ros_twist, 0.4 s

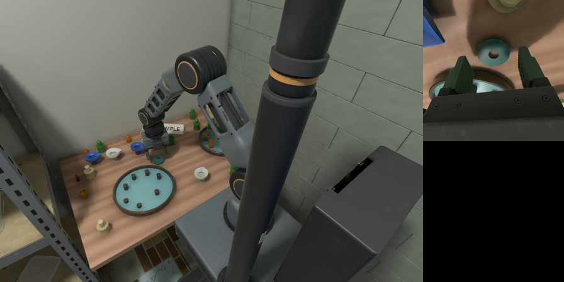R 497 87 41, 1 0 -100, -25 -97 0, 69. Base. Camera -175 357 704, 59 -48 -65, -61 -79 4

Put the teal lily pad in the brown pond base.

twist: {linear: {x: -0.007, y: 0.002, z: -0.054}, angular: {x: 0.00, y: 0.00, z: 0.00}}
gripper: {position: 0.046}
cmd_vel: {linear: {x: 0.000, y: 0.000}, angular: {z: 0.000}}
